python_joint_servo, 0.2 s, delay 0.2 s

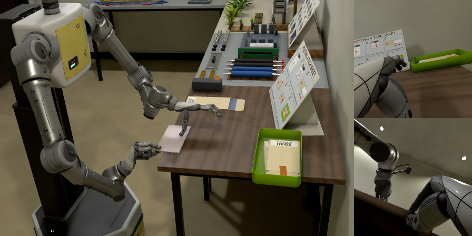R joints 23 33 -86 66 -111 -93 156, 489 -106 6, 92 39 0, 0 0 100, 0, tips 17 41 133, 18 55 134, 7 48 77, -11 43 69. L joints 25 18 -56 97 -30 -66 100, 646 10 52, 49 -29 -82, -86 -33 -39, 104, tips 6 39 115, 25 -142 112, 7 -142 113, -11 -143 108. Torso joints 711. Base. Camera 1071 -1498 1000, -29 82 -49, 95 29 -7
right.servo_j([0.410, 0.578, -1.499, 1.160, -1.929, -1.623, 2.724])
right.gripper.move(0.000)
right.move_thumb(0.017, 0.041, 0.133)
right.move_index(0.018, 0.055, 0.134)
right.move_middle(0.007, 0.048, 0.077)
right.move_ring(-0.011, 0.043, 0.069)
left.servo_j([0.436, 0.310, -0.984, 1.686, -0.525, -1.147, 1.747])
left.gripper.move(0.104)
left.move_thumb(0.006, 0.039, 0.115)
left.move_index(0.025, -0.142, 0.112)
left.move_middle(0.007, -0.142, 0.113)
left.move_ring(-0.011, -0.143, 0.108)
torso.move(0.711)
base.move(0.000, 0.000, 0.000)

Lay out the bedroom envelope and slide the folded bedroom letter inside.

right.servo_j([0.410, 0.577, -1.499, 1.158, -1.929, -1.623, 2.726])
right.move_thumb(0.020, 0.073, 0.118)
right.move_index(0.024, 0.025, 0.117)
right.move_middle(0.007, 0.048, 0.073)
right.move_ring(-0.011, 0.043, 0.064)
left.servo_j([0.419, 0.317, -0.979, 1.605, -0.577, -1.023, 1.815])
left.move_middle(0.006, -0.142, 0.112)
left.move_ring(-0.011, -0.142, 0.109)
